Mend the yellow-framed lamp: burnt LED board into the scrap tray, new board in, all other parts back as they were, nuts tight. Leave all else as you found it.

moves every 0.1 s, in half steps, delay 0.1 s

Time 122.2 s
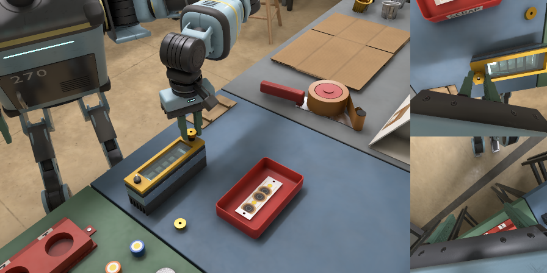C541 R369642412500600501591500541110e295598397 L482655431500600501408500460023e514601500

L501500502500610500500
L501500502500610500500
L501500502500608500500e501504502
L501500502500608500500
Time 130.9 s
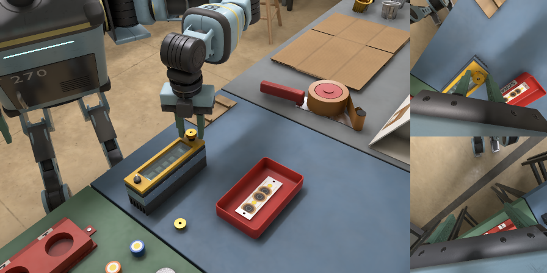C541 R369642412500600501591500541110e295598397 L482656431500600500599500489034e515606500

L500502500500392500500e497494502
L500500500500390500500
L500498500500390500500
L500500500500390500500e499492503
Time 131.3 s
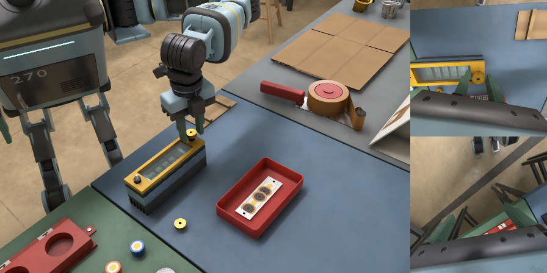C541 R369642412500600501591500541110e295598397 L482656431500600500578500563034e515605500

L500502500500390500500
L499500498500390500500
L500500500500392500500e499492503
L500500500500392500500
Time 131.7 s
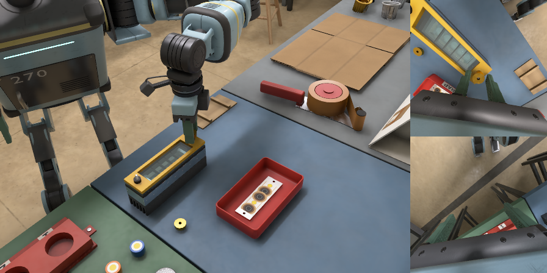C541 R369642412500600501591500541110e295598397 L482656431500600501505500600034e515604500

L498498501500390500500
L500498500500390500500
L500500500500390500500e499490503
L500502500500390500500
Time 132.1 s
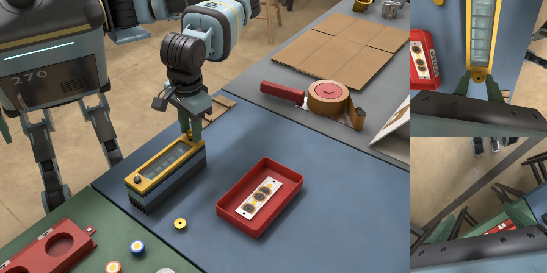C541 R369642412500600501591500541110e295598397 L482656431500600500437499578034e515603501

L500500500500392500500
L500502500502390499500e498494497
L500500500502390499500
L500498500500390500500
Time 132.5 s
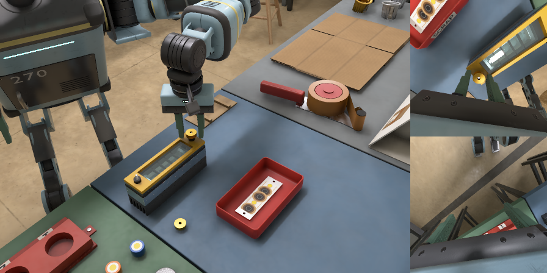C541 R369642412500600501591500541110e295598397 L482656431500600501400500495034e515602501

L500498500500390500500e499492503
L500500500500392500500
L500500500500390500500
L500500500500390500500e497488499
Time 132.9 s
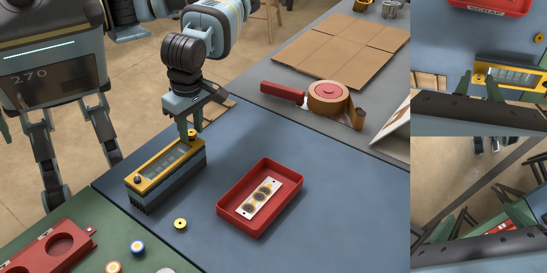C541 R369642412500600501591500541110e295598397 L482656431499600501436500423034e514600501

L500500500500390500500
L500500500502390499500
L500502500502390499500
L500500500500396500486e497490499
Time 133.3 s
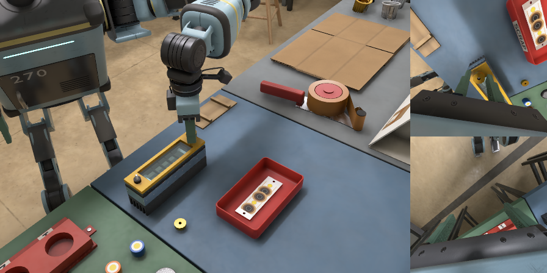C541 R369642412500600501591500541110e295598397 L482656431499600500505500400034e514599501

L500500500500426500500
L500498500500458500500
L500500500500482500500
hold
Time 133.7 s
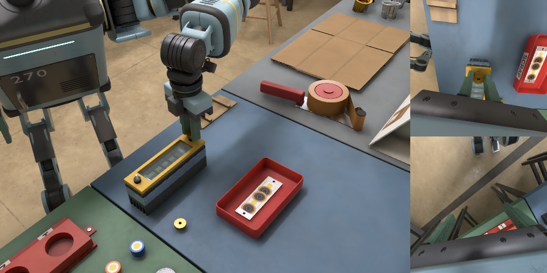C541 R369642412500600501591500541110e295598397 L482656431500600500564501424024e514597501

L500500500500500500495
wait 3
L500500500500522500500
L500500500500550500500
L500500500500578500500
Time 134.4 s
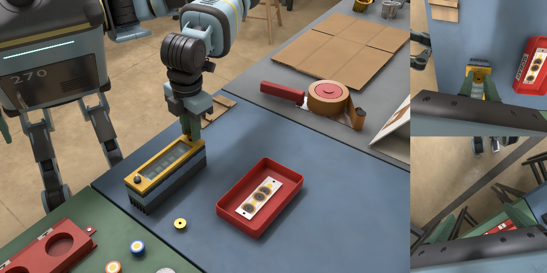C541 R369642412500600501591500541110e295598397 L482656431500600500563501422023e514597501

L500500500500598500500e500500500
L500500500500608500500
L500500500500610500500
L500500500500610500500
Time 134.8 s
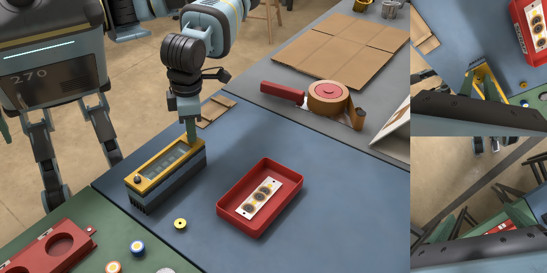C541 R369642412500600501591500541110e295598397 L482656431500600501499501400023e514598501

L500500500500610500500e502504503
L500500500500608500500
L500500500500608500500
L500500500500610500500
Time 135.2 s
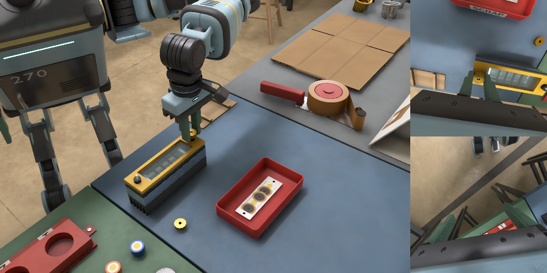C541 R369642412500600501591500541110e295598397 L482656431500600501425500434023e514600501

L500500500500610500500e502504503
L500500500501610502500
L501500502501610502500
L501500502500610500500e501504502
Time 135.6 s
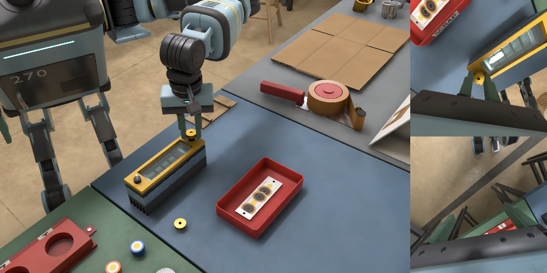C541 R369642412500600501591500541110e295598397 L482656431500600501401500511023e515602500

L501500502500610500500
L500500500501610502500
L500500500501610502500e501502502
L501500502500610500500
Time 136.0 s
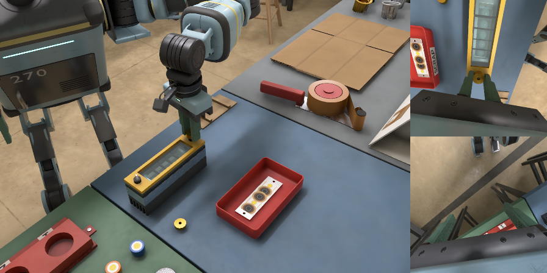C541 R369642412500600501591500541110e295598397 L482656431500600501442500582023e515603500

L501500502500610500500
L501500502500610500500
L500500500501610502500e500502500
L500500500501608502500
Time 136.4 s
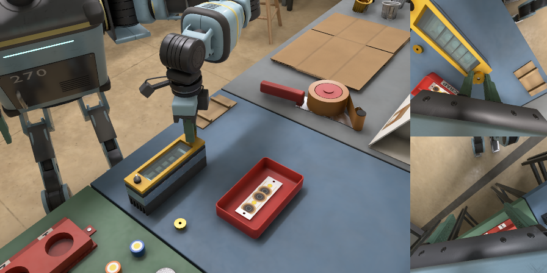C541 R369642412500600501591500541110e295598397 L482656431500600500522500598023e515605500

L500500500500608500500
L500500500500610500500
L500500500500610500500e503504501
L500500500500610500500
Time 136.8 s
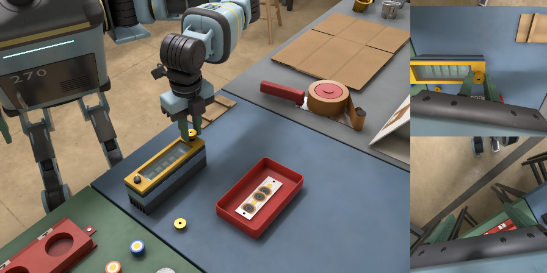C541 R369642412500600501591500541110e295598397 L482656431500600501587500550023e515606500

L500500500500604500500e503500501
L500500500500576500500
L500500500501540502511
L500500500500496500500
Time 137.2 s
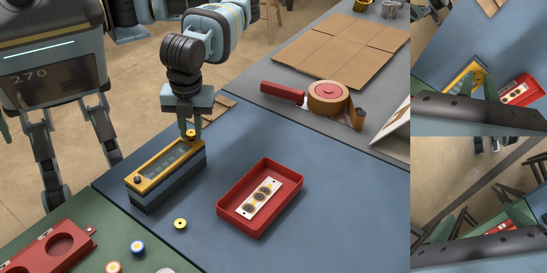C541 R369642412500600501591500541110e295598397 L482656431500600500598500479023e515606500

L500500500500458500500
L500500500500426500500
L500502500500404500500e501494502
L500502500500394500500
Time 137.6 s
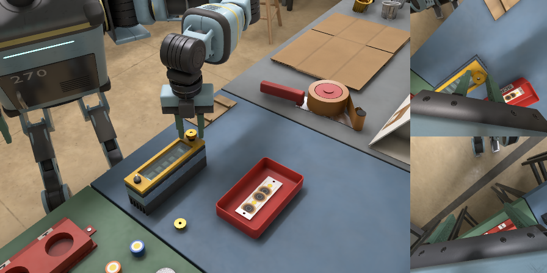C541 R369642412500600501591500541110e295598397 L482656431500600501600500505034e515607500

L500500500500392500500
Re500502500 L500500500500392500500e499492503
L500498500500392500500
L500498500500394500500
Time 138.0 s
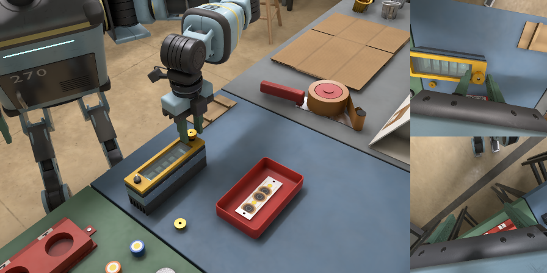C541 R369642412500600501591500541110e295598397 L482656431500600501565500576034e515605500

L500500500500394500500e499492503
L500502500500392500500
L500500500500392500500
L500500500500392500500
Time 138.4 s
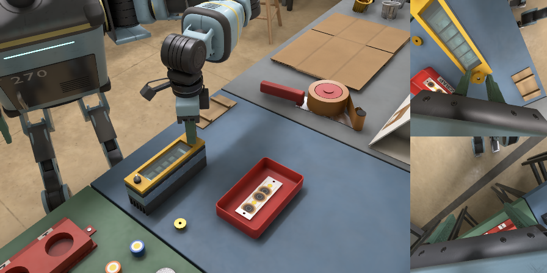C541 R369642412500600501591500541110e295598397 L482656431500600501499499600034e515604501

L500500500500392500500e499490503
L500500500502392499500
L500498500502394499500
L500500500500394500500
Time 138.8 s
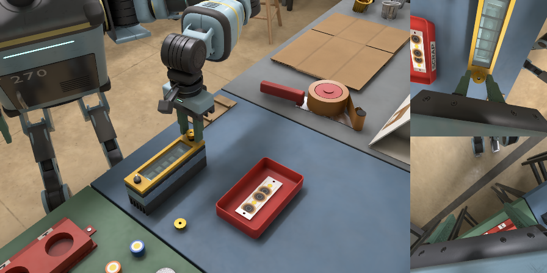C541 R369642412500600501591500541110e295598397 L482656431500600501419499559034e515602501

L500500500499392498500e499492503
L500500500499392498500
L500500500500392500500
L500500500500394500500e498490501
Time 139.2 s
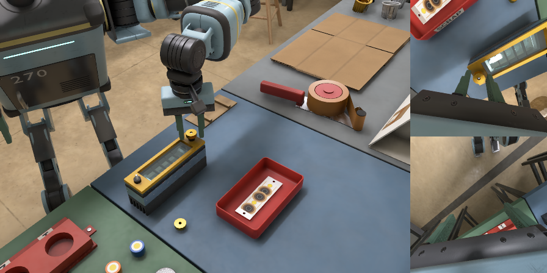C541 R369642412500600501591500541110e295598397 L482656431500600500402500481034e515601501

L500500500500392500500
L500498500500392500500
L500500500500394500500
L500500500500394500500e498490501
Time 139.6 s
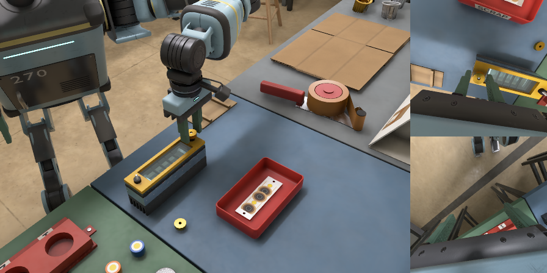C541 R369642412500600501591500541110e295598397 L482656431500600500438500421034e514600501

L500500500500398500486
L500500500500426500500
L500502500502458499500
L500502500501482502500
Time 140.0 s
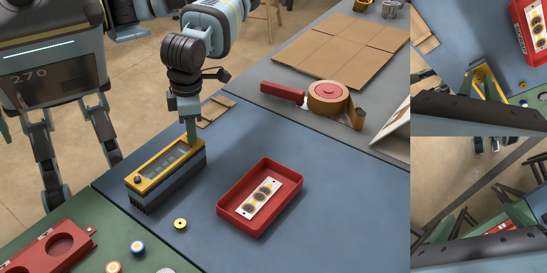C541 R369642412500600501591500541110e295598397 L482656431500600500510500400025e514599501

L500502500501494502493
L500502500500500500504
hold
hold
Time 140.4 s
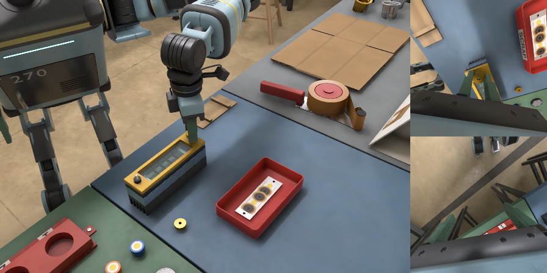C541 R369642412500600501591500541110e295598397 L482656431500600500523500403024e514599501

L500502500500500500500
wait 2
L500502500500522500500
L500502500500546500500
L500502500500572500500e500500500
L500502500500592500500
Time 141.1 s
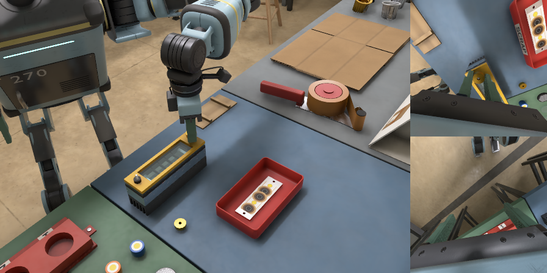C541 R369642412500600501591500541110e295598397 L482656431500600500506500400024e514599501

L500502500500600500500
L500502500500602500500
L500502500500602500500e500500500
L500502500500602500500
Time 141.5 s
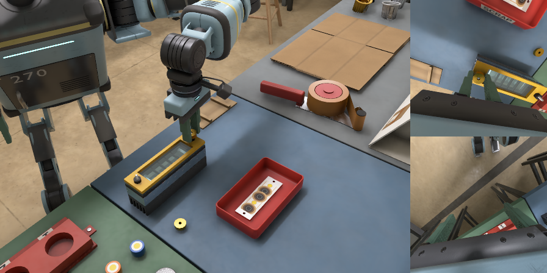C541 R369642412500600501591500541110e295598397 L482656431500600501438500422024e514601501

L500502500500602500500
L500502500500602500500
L500502500500602500500
L501502502500600500500e502506503
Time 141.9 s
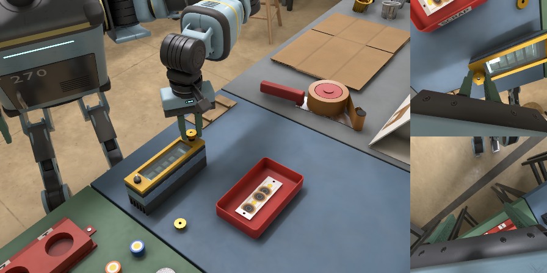C541 R369642412500600501591500541110e295598397 L482656431500600501402500478024e515602501

L501502502500600500500
L501502502501602502500e501504502
L500502500501602502500
L500502500500602500500
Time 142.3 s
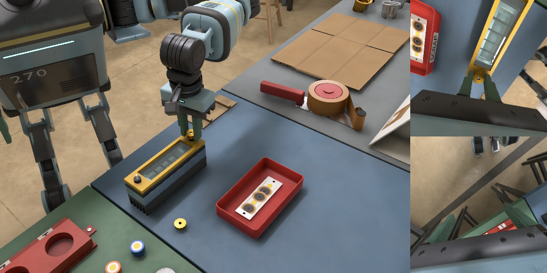C541 R369642412500600501591500541110e295598397 L482656431500600500415500552024e515603501

L500502500500602500500e501502502
L500502500500600500500
L500502500500602500500
L500502500500602500500
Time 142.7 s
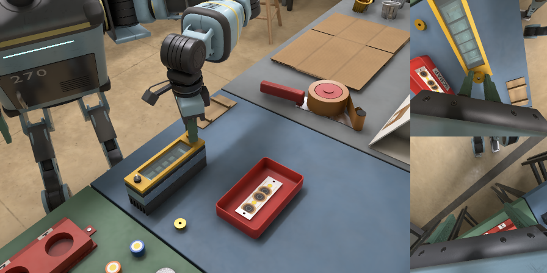C541 R369642412500600501591500541110e295598397 L482656431500600501485499599023e515604500

L498502501500602500500e500504500
L498502501501598502500
L498502501501574502500
L498502501500548500500
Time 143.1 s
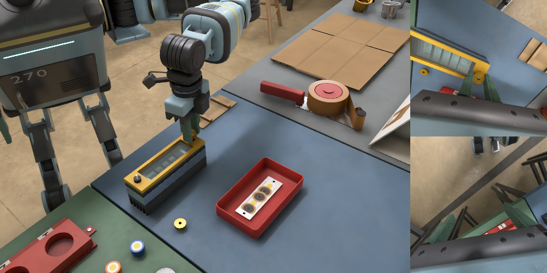C541 R369642412500600501591500541110e295598397 L482656431500600501557499582023e515605500

L498502501500536500500
L498502501500534500500e499496503
L498502501501534502500
L499502503501534502500
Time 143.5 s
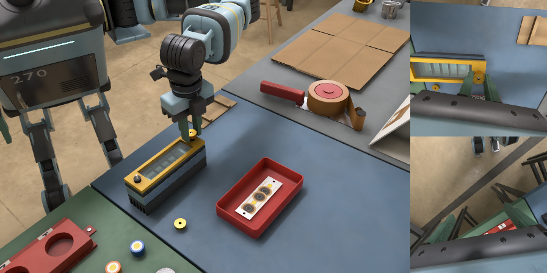C541 R369642412500600501591500541110e295598397 L482656431500600500578500562023e515605500

L499502503500534500500
L499502503500534500500
L499502503500534500500
L499502503500534500500
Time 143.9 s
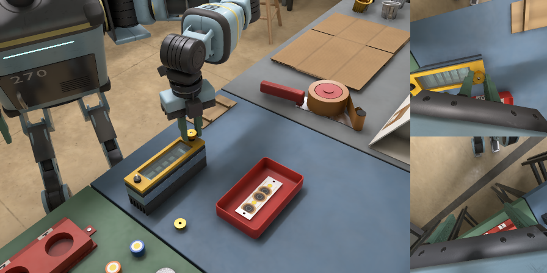C541 R369642412500600501591500541110e295598397 L482656431500600500592500540023e515606500

L501502502501534502500
L501502502501532502500
L501502502500522500500
L501502502500514500500
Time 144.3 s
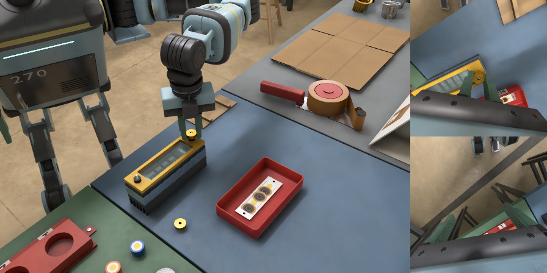C541 R369642412500600501591500541110e295598397 L482656431500600500599500513023e515607500

L501502502500510500500
L500500500500496500500
hold
hold
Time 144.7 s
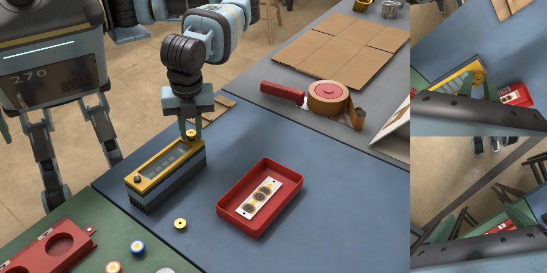C541 R369642412500600501591500541110e295598397 L482656431500600500600500506023e515607500

hold
hold
L500500500500504500500
L500500500500512500500
L500500500500514500500
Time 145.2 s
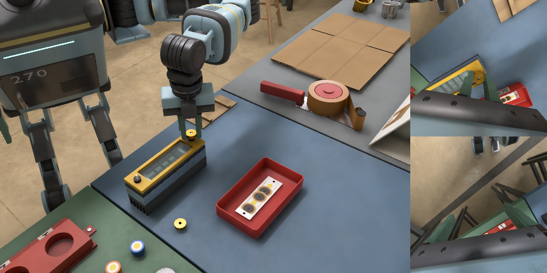C541 R369642412500600501591500541110e295598397 L482656431500600500600500508023e515607500

L500500500500512500500
L500500500500508500500
hold
hold
